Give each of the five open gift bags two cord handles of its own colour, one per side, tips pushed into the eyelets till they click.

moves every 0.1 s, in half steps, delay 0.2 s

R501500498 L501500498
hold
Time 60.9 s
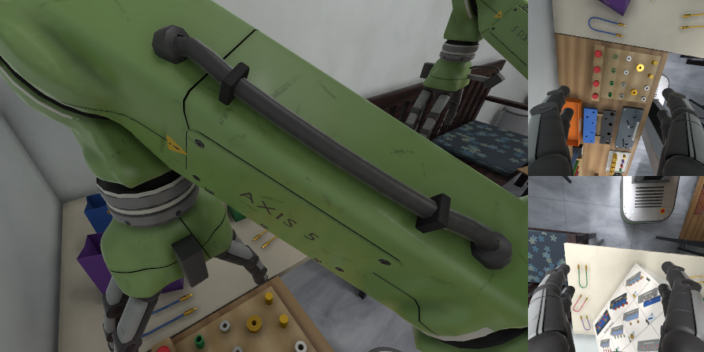C536 R597567390500600500422500437126t518426647i518574647m482574647r482426647e624532323 L480567285500600500578500563126t518574647i518426647m482426647r482574647e548531259

L501498498
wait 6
R502500501500498500500 L500500500t500499500i500501500m500501500r500499500
R501508510500490500500t500506500i500494500m500494500r500506500 L496508510496506502500t500494500i500506500m500506500r500494500
R498516518502484501500t500512500i500489500m500489500r500511500 L490518520491510504500t500488500i500512500m500512500r500488500
R498520522502480501500t500511500i500489500m500489500r500511500 L487522525490512505500t500489500i500512500m500512500r500488500
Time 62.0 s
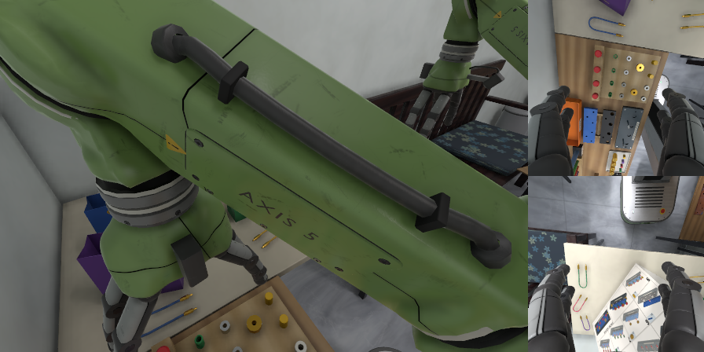C536 R597567390500600500423500436126t518426647i518574647m482574647r482426647e624532323 L480567285500600500577500563126t518574647i518426647m482426647r482574647e548531260

R498526529502474501500t500509499i500490499m500490499r500510499 L485522531490514505500t500491500i500511500m500511500r500489500
R498544548502452501500t500506500i500489500m500489500r500511500 L485530564486524508500t500494500i500511500m500511500r500489500
R495564568503430502500t500505500i500489500m500489500r500511500 L488536601481534507500t500495500i500511500m500511500r500489500
R496570573503420502500t500505500i500488500m500488500r500512500e486512548 L497530624484538506500t500495500i500511500m500511500r500489500
R498566570503416502500t500507500i500489498m500489498r500511498 L507520630488536504500t500493500i500511500m500511500r500489500
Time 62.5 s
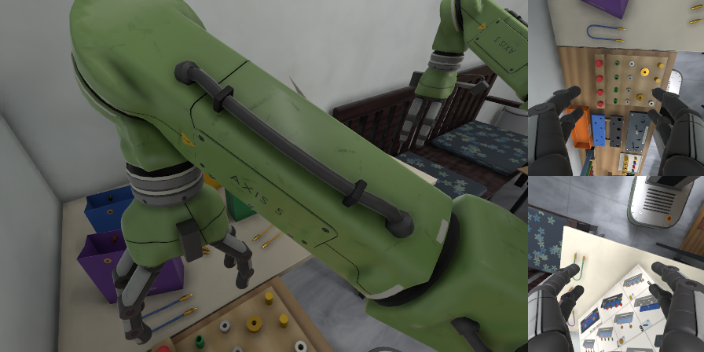C536 R596575398499600500442500419100t518441647i518557647m482557647r482443647e622536329 L476574294495599490585510551099t518558647i518443647m482443647r482557647e542535263

R504556557502416504500t500508500i500489493m500489493r500511493 L516510628492534502500t500492500i500511500m500511500r500489500
R509546546502416504500t500508500i500488487m500488487r500512487 L521502627496534500500t500491500i500512500m500512500r500488500
R513538532502416501500t500509497i500488486m500488486r500512486 L528500624497538498500t500491500i500512500m500512500r500488500
R516532524502418501500t500509493i500496493m500496493r500504493 L531500624495542497500t500491500i500512500m500512500r500488500
R517528518500418500500t500509490i500496496m500496496r500504496 L535500624494552494500t500492500i500512500m500512500r500488500
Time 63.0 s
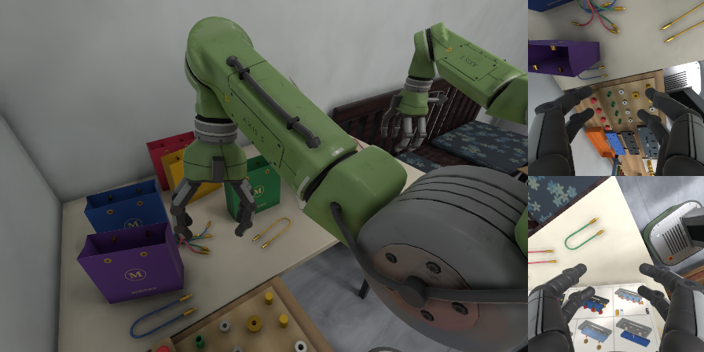C536 R596591415497600499514500401070t518452647i518538640m482538640r482462640e619538342 L478579328487597480597517519071t518548647i518460647m482460647r482540647e532537281

R517526518501418498500t500511487 L541502623493562493500t500489500i500506500m500506500r500494500
R518528516499416497500t500509495 L548504618490572494500t500488500i500506500m500506500r500494500
R518530516499416497500t500504501i500492497m500492497r500508497 L554504612488580493500t500487500
R518530516502418497500t500497501i500499500m500499500r500501500 L559504601485584493500t500498499i500507499m500507499r500493499
R516532515502418497500t500500495 L556504587484584495500t500493498i500513496m500513496r500487496
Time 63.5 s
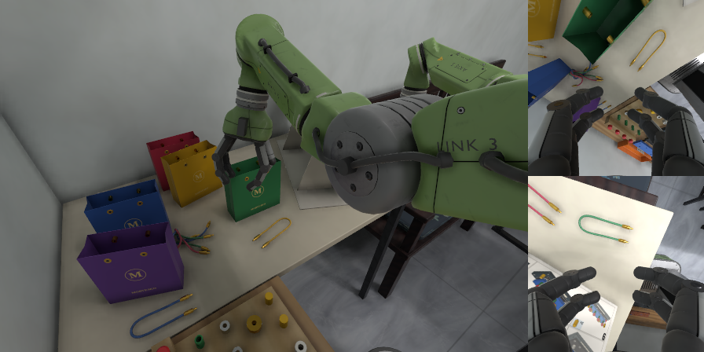C536 R600600421499600496579498439045t518469633i518530631m482530631r482470631e619537348 L488580361481596479594511468041t518532647i518474647m482474647r482526647e529531304

R515532517502418497500t500502495 L547502568488570497500t500497499i500502499m500502499r500498499
R515534517502416497500t500503499i500495498m500495498r500505498 L534502547491554499500t500497501i500496501m500496501r500504501
R514540516505416496500t500499500i500501500m500501500r500499500 L517502522496530500500t500500501
R512546515505420496500t500501499 L505500503
R511544509504442498500
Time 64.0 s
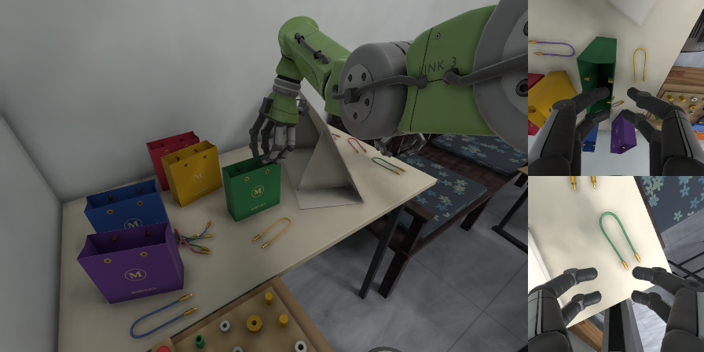C536 R605609426505600498599496512042t518470631i518528630m482528630r482472630e618536352 L500581383471594482554500416026t518523646i518481646m482481646r482519646e535522319

R507536504503466499500
R502520501
R501506498502496501500
hold
hold
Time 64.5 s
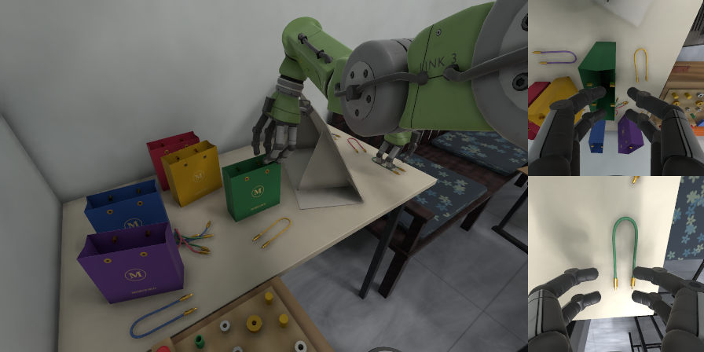C536 R607620429506600503584493554042t518471630i518529631m482529631r482471631e618538354 L501582384471594482551500414030t518523647i518478647m482478647r482522647e536522319

hold
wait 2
R499498494 L500498496
L500496496
hold
L499498494
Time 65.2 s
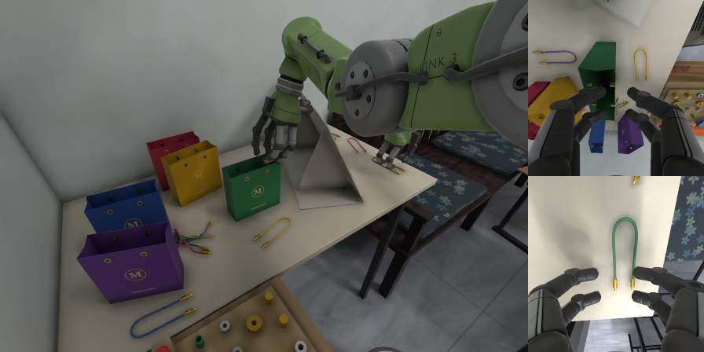C536 R607620429506600504584493555042t518471630i518529631m482529631r482471631e618538353 L501582384471594482551500414030t518523647i518478647m482478647r482522647e536522319

hold
hold
R499500497t500506500i500494500m500494500r500506500 L499504497t500495500i500505500m500505500r500495500
R501504498t500512500i500489500m500489500r500511500 L498512499
R500510500t500509500i500491500m500491500r500509500 L497520498t500495500i500505500m500505500
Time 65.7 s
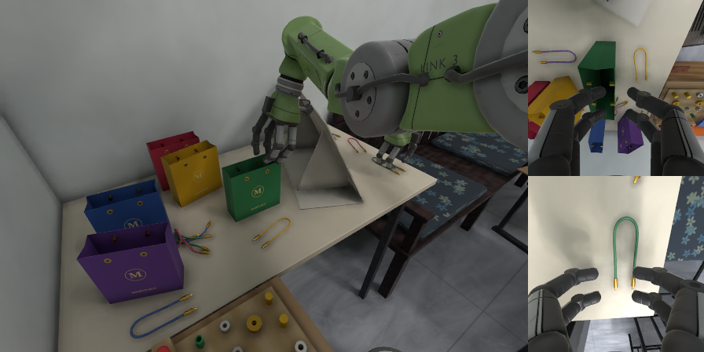C536 R607620429506600504584493555042t518471630i518529631m482529631r482471631e618538353 L501581384471594483551500414030t518523647i518478647m482478647r482522647e536522319

R500514500t500500499i500497498m500497498r500503498 L498526499502502501500t500496499i500507498m500507498r500493498
R498512499t500495500i500498500m500498500r500502500 L498530499t500499500i500501500m500501500r500499500
R499512497501502498500t500499500i500496500m500496500r500504500 L499528497
R499510497t500503501i500496501m500496501r500504501 L499522497
R499506497t500506500 L500516496
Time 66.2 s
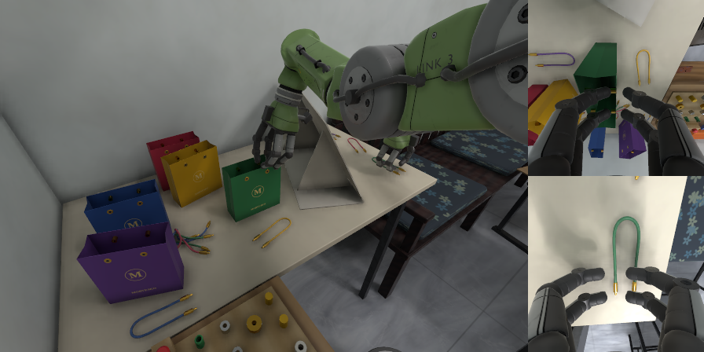C536 R607623430506600503584493555026t518478630i518520630m482520630r482480630e618538354 L501588384470594483550500413015t518516646i518485646m482485646r482515646e535524319

R499506497t500502499i500498499m500498499r500502499 L500508496
R501504498t500505497i500492496m500492496r500508496
Rt500499500i500499500m500499500r500501500
R499498497t500503499i500495498m500495498r500505498
Rt500500502i500504502m500504502r500496502
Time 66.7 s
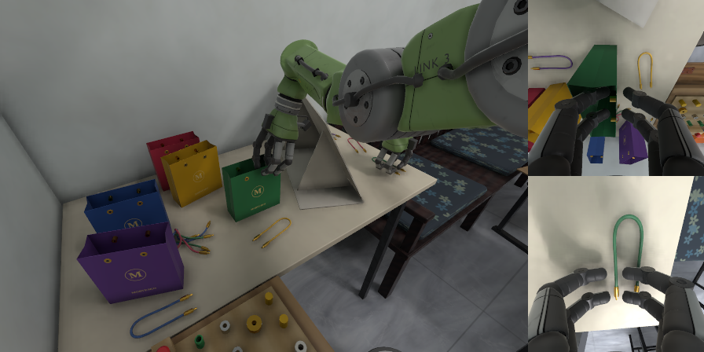C536 R607626430507600504584493554016t518482629i518515629m482515629r482485629e618539355 L500591384470594483550500413018t518517647i518483647m482483647r482517647e535524319

R499498497
hold
hold
R501500498
R501502498
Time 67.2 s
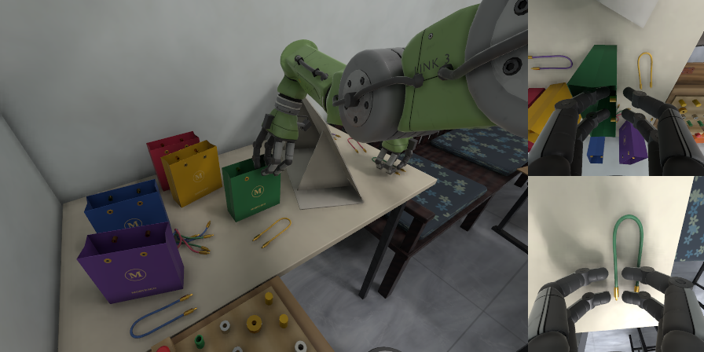C536 R607626430506600504584493554016t518483630i518515630m482515630r482485630e618539355 L500591384470594483550500413018t518517647i518483647m482483647r482517647e535524319

R499504497
R499506497
R499506497
R501506498
R501506498
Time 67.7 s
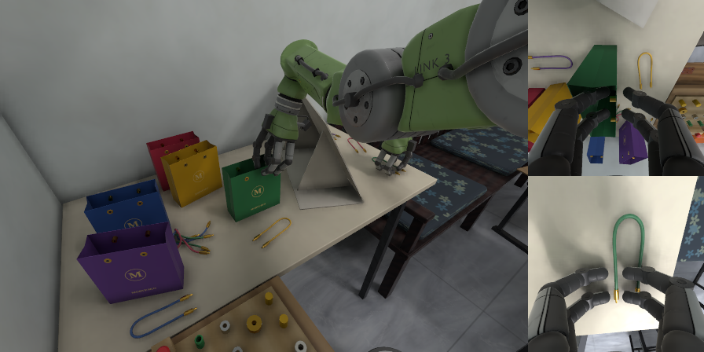C536 R607627430507600504584493554017t518483631i518516630m482516630r482484630e618539356 L500591384470594483550500413018t518517647i518483647m482483647r482517647e535524319

R501506498
R500508496
Rm500501501
Rr500499501
hold
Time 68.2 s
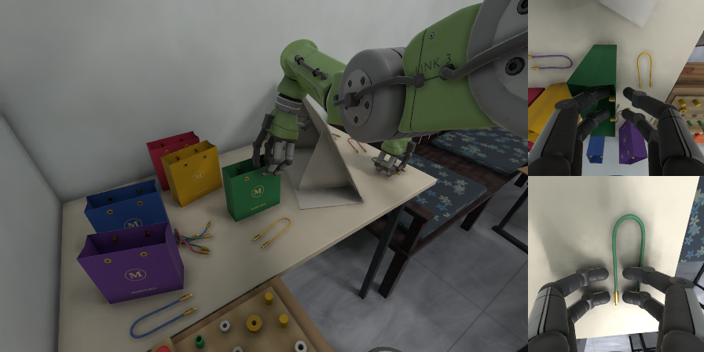C536 R607628430506600504584492554016t518484630i518516630m482516630r482484630e618539356 L500591384470594483550501413018t518517647i518483647m482483647r482517647e535524319

hold
R503508495t500504501i500495500m500496501r500504501 Lt500495500i500505500m500505500r500495500
R504508493
Rt500504501i500495500m500496501r500504501 Lt500495500i500505500m500505500r500495500
R503508492t500503501i500495500m500496501r500504501 Lt500495500i500505500m500505500r500495500
Rt500503501i500495501m500496501r500504501 Lt500495500i500505500m500505500r500495500
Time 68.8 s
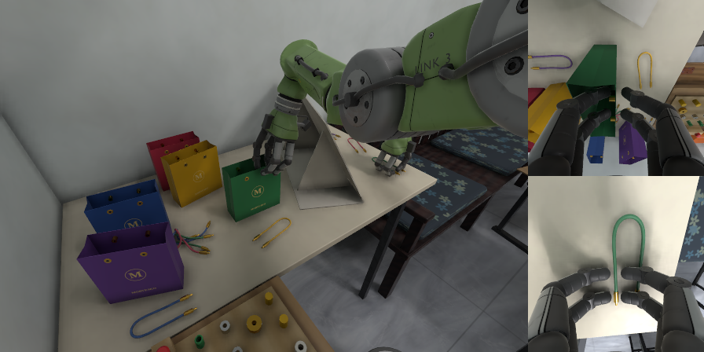C536 R607628430507600504584492554010t518487630i518513630m482513630r482487630e618539356 L500591384470594483550500413011t518513647i518486647m482486647r482514647e535524319

Rt500503500i500495500m500496500r500504500 Lt500495500i500505500m500505500r500495500
R503508492t500504500i500495500m500499500r500499500 Lt500495500i500505500m500505500r500495500
Rt500504500r500499500 Lt500497499i500505498m500505498r500495498
Rt500504500i500494500 Lt500492495i500514493m500513493r500487493
R503508492499500502500t500504500 L499498497t500486492i500521488m500521488r500480488
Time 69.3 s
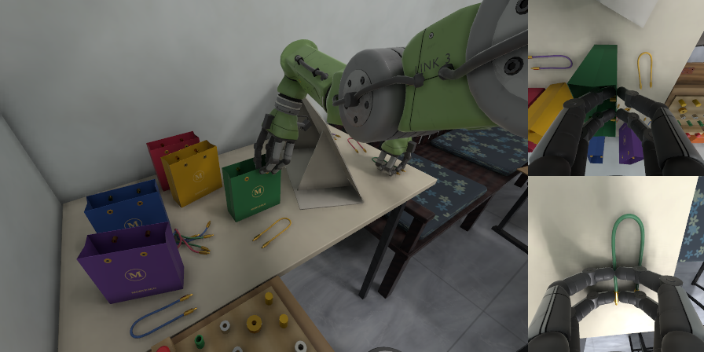C536 R607628430507600504584492554000t518492631i518507631m482510631r482490630e618539356 L500591384470594483550500413000t518507647i518492647m482492647r482508647e535524319

Rt500503497i500493495m500494497r500506497 L499484497t500485492i500521488m500521488r500479488
Rt500504497i500493495 L498462499500504500500
L494428501502516501500r500480489
Ri500492495m500494497r500506497 L490398501502530501500
Rt500505497i500491495m500493497 L488382500502538501500
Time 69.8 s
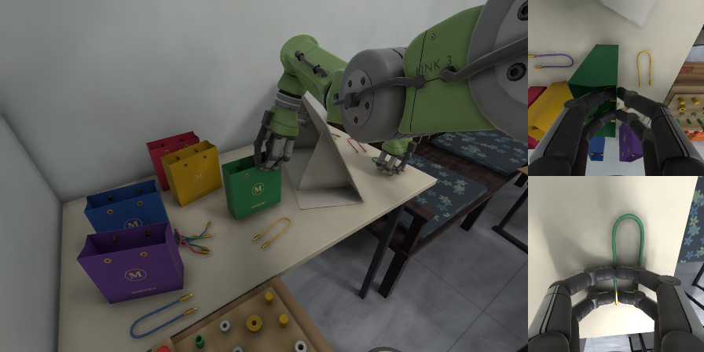C536 R607628430506600505584492554000t518492631i518506632m482509630r482491630e618539356 L500588384470594484549500413000t518506646i518494646m482494646r482506646e535524319

Rt500506497r500507497 L486376500502542501500
Rt500506496i500490493m500492496r500508496 L485374502502544501500
Rt500507496i500489493m500491495r500509495 L485374502502546501500
Ri500488493m500490495r500510495 L487374501502546501500
Rt500508495i500487492m500489494r500510494e500504500 L492372502503546499500e490438496
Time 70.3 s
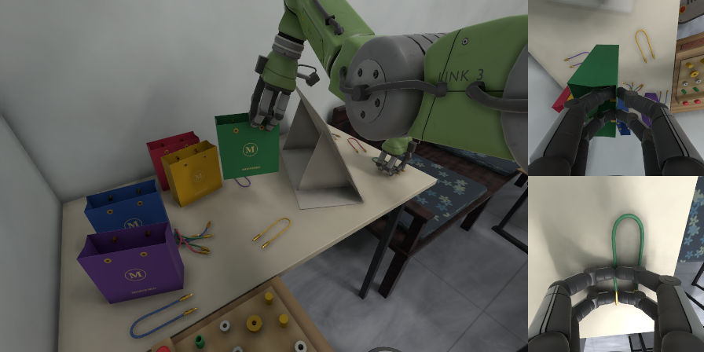C536 R607628430507600504584492554000t518492631i518506631m482509630r482491630e618539356 L497558385466594498517504401000t518506646i518494646m482494646r482506646e535520314

Ri500487491m500488494r500511494e500506500 L504374505503548499500e494432498
Rt500509494i500486490m500488493r500512493e500506500 L521378508503550499500e500432500
Ri500485490m500487493 L541386510502552501500
Rt500510494m500486492r500513492 L561394512502552501500
Ri500484489r500514492e500504500 L580408513500550500500e524432496
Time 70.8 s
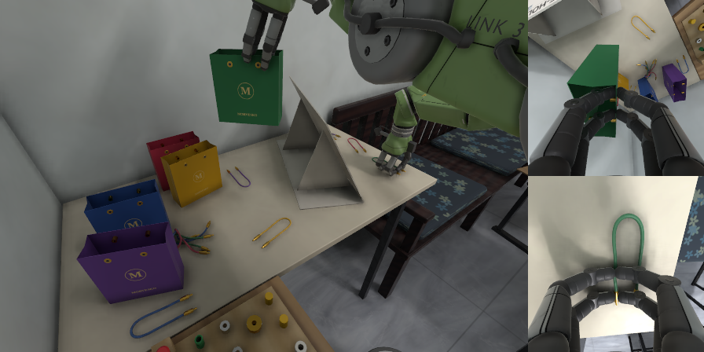C536 R607628430507600504584492554000t518492631i518506631m482509630r482491630e618540356 L497524387469594516472507404000t518506646i518494646m482494646r482506646e534504313

Rt500511493i500483488m500484491r500515491e500506500 L593420514501546498500e530434498
Ri500482487m500484490r500515490e500506500 L604438516501544498500e535450501
Rt500511492m500483489r500516489 L611456518500544500500
Rt500512492i500481486m500482489r500517489 L611484518500542500500
R500506493t500512491i500480485m500482488r500517488 L610512517498540499500
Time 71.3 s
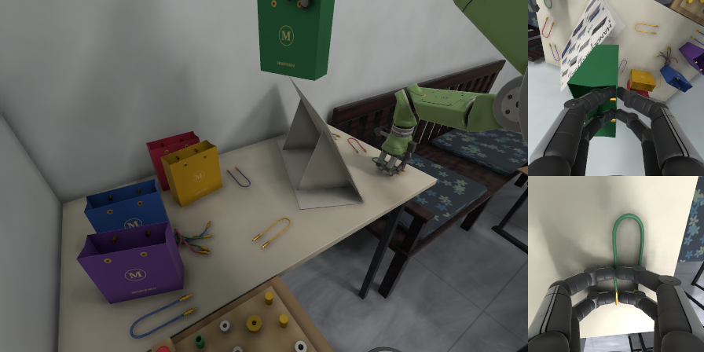C536 R607628430507600504584492554000t518493631i518506631m482509630r482491630e618540355 L519501392479594529433508426000t518506646i518494646m482494646r482506646e541488312

R500496493t500513491m500481488r500518488 L596544513498536499500
R502482494i500479484m500480487r500519487 L577566509499530502500
R505454503499504502500t500514490i500478483m500480486 L557582503499522502500
R506426513499508502500m500479486r500520486 L542588501500516500500
R513406525499514502500t500515489i500477482m500478485r500521485 L533592500502512501500
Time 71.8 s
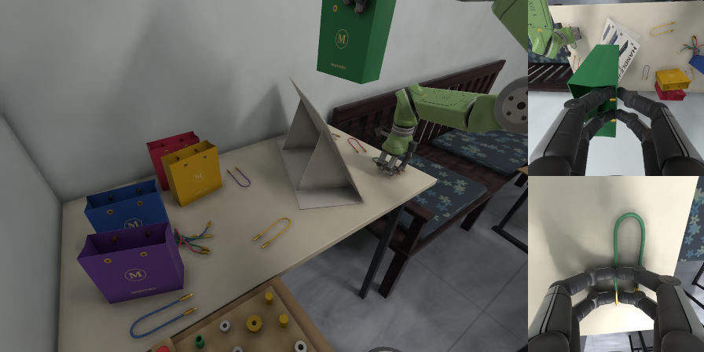C536 R608627429507600504584493554000t518493631i518506631m482509630r482491630e618541355 L546507397489594532412506453000t518506646i518494646m482494646r482506646e551492313

R517396532496520502500i500476481m500478484r500522484 L529592499502510501500
R519388538496526502500t500516488i500475480m500477483 L529592499500510500500
R520388536496532502500r500523483 L528592501499510502500
R516392524497546501500i500474479m500476482r500524482 L528594501501510503500
R509400508498562499500t500517487i500474478m500475481 L529592499502512501500
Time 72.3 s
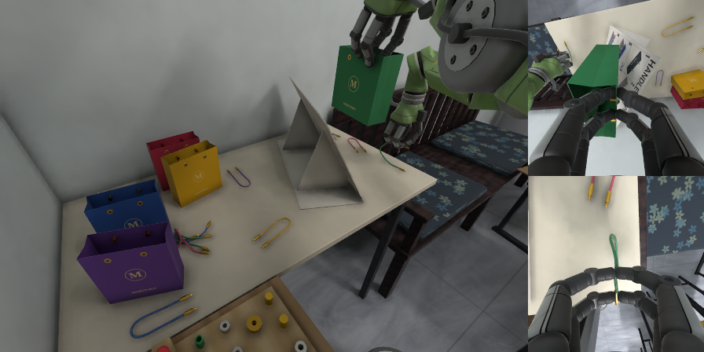C536 R611603436505600502591495541000t518493631i518506631m482509630r482491630e619535359 L556532398492594533407505464000t518506646i518494646m482494646r482506646e554510309

R499430483498574499500i500473477m500475480r500525481 L529592499500512500500
R490462463498580496500t500518486i500472476m500474479r500526480 L527590498500510500500
R485490448497580493500 L529590499501510503500
R484508443497580493500t500519485i500471475m500473478r500527479 L529590499501510503500
R484524435497580493500 L528592501502510501500
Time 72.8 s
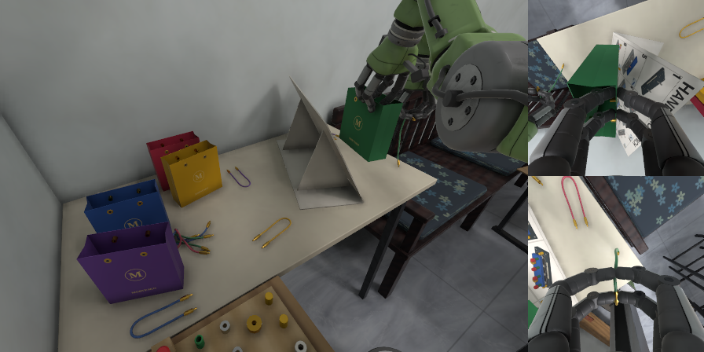C536 R612582436505600498599495485000t518493631i518506631m482509630r482491630e620529361 L564558399493594533404503473000t518506646i518494646m482494646r482506646e556522306

R483534430495580492500i500471474r500527478 L528590501502510501500
R484542424494580494500 L525588502502510501500
R483544423494580494500 L519582500502508501500
R475544423493578496500 L511558498
R468542428492570497500 L504534498
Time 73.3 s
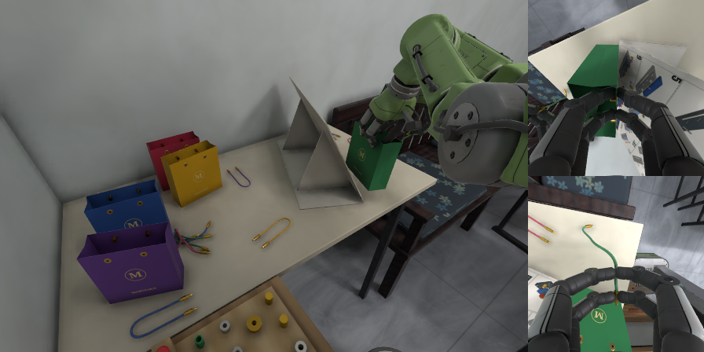C536 R608589419507599491562489422000t518493631i518506632m482509630r482491630e619537350 L572583400494594533402500482000t518506646i518494646m482494646r482506646e558530304

R468528449494546498500 L499514497
R468510475497520498500 L499504497500502500500
R479502492498506499500
hold
R501498498
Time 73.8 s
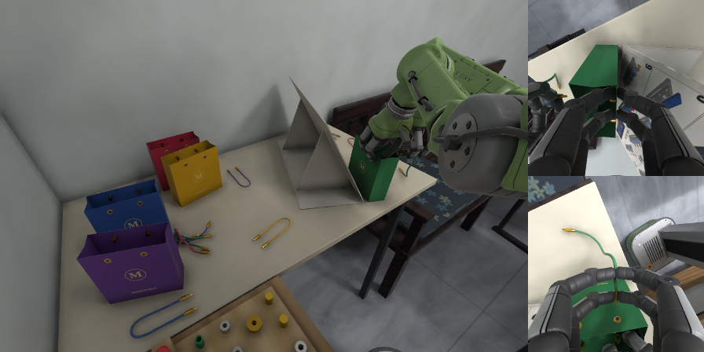C536 R600597404503599484516483403000t518493631i518506632m482509630r482491630e619542341 L573592400495594534401500484000t518506646i518494646m482494646r482506646e559532304

hold
hold
hold
hold
hold
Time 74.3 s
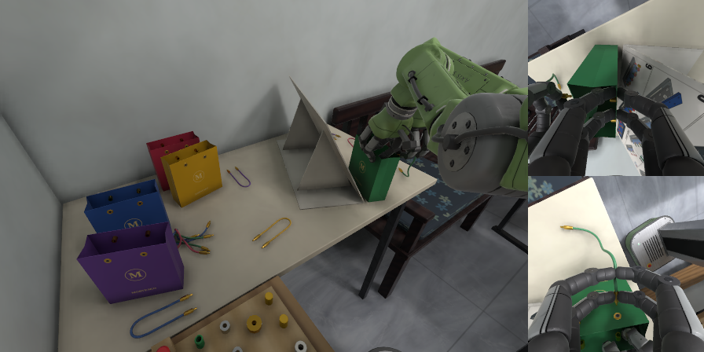C536 R600597404503599483516483403000t518493631i518506632m482509630r482491630e619542341 L573592400495594534401500485000t518506646i518494646m482494646r482506646e559532304

hold
hold
hold
hold
hold
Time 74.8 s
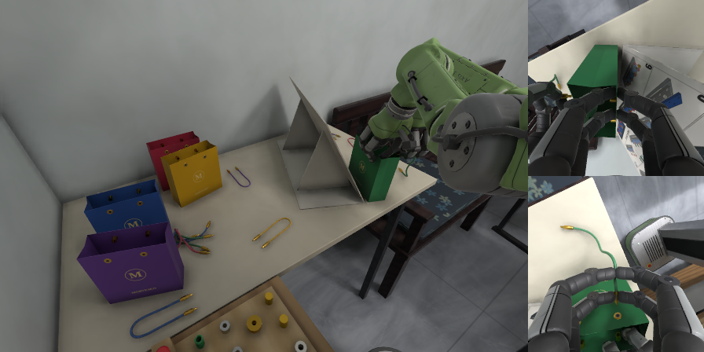C536 R600597404503599483516483403000t518493631i518506632m482509630r482491630e619542341 L573592400495594534401500485000t518506646i518494646m482494646r482506646e559532304

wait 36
R495496497
R489494495t500522481i500468468m500469472r500531473 Lt500485492m500519490r500481490
R483492494t500523480i500467467m500468471r500532472
R478492493i500467466m500468470r500532471
R480494494i500466466m500467470
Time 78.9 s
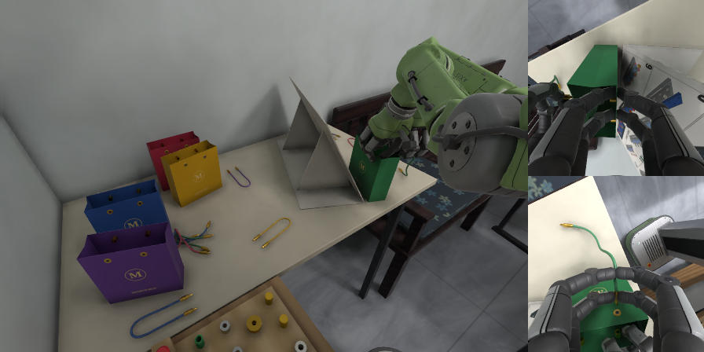C536 R598597404503599483516483403000t518494631i518506632m482509630r482491630e619542341 L573592400495594534401500485000t518506646i518494646m482494646r482506646e559532304

R482498495
R480498494
R477496492501500503500
R478496493
R480496494499500502500
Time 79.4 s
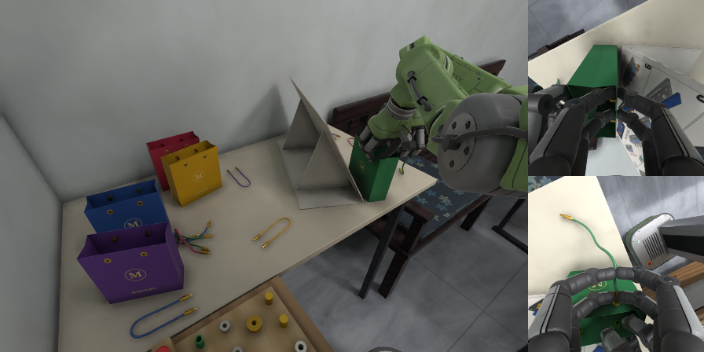C536 R594596403503599483516483403000t518494631i518506632m482509630r482491630e618542341 L573592400495594534401500485000t518506646i518494646m482494646r482507646e559532304

Li500518490m500516491r500479489
hold
R489500495
hold
hold
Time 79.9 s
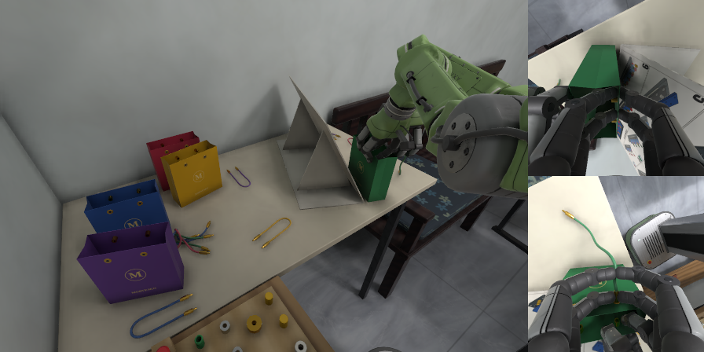C536 R592596403503599483516483403000t518494631i518506632m482509630r482491630e617542342 L572592400494594534401499484000t518508646i518495645m482496645r482509646e558532303

R495500497 Lt500483491i500517491m500514493
R500500496t500522481i500467468m500468472r500531473
R504500498t500521482i500468470m500469473r500530474
R507500497i500469471m500470474r500530475 Lm500515492r500477488
Rt500520483i500469472m500471475r500529476
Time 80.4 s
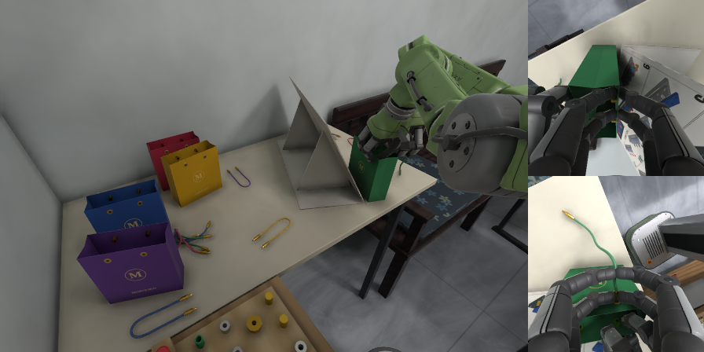C536 R592596403502599483516483403000t518494631i518506632m482509631r482491630e617542341 L572592400494594534401500484000t518507646i518495645m482496645r482508646e559532304

Ri500470472 L502500497
R499498497i500470473m500471476r500528477 Li500518490m500517491r500479489
Rt500520484
Rm500472476 L499498497
hold
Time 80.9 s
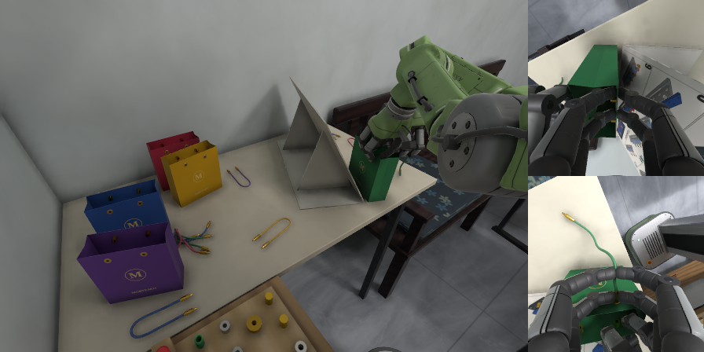C536 R593596403502599483516483403000t518494631i518506632m482509631r482491630e618542341 L573592400495594534401500485000t518507646i518494646m482495646r482507646e559532304

hold
hold
hold
hold
hold
hold
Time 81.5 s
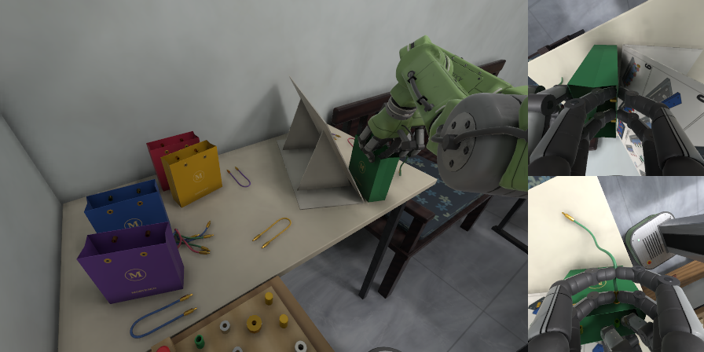C536 R593596403502599483516483403000t518494631i518506632m482509631r482491630e618542341 L573592400495594534401500485000t518506646i518494646m482495646r482507646e559532304

Lt500485492r500480490
Rt500515487i500475478m500476481r500524482 Lt500493496i500508496m500508496r500491496
Rt500500496i500494491m500494493r500506493 Lt500501500i500499500m500499500r500501500
Rt500483499i500517498m500514499r500486499 Lt500502500i500498500m500498500r500502500
Rt500478501i500524499m500521500r500480500 Lt500502500i500498500m500498500r500502500
Rt500479503i500525502m500522502r500478502
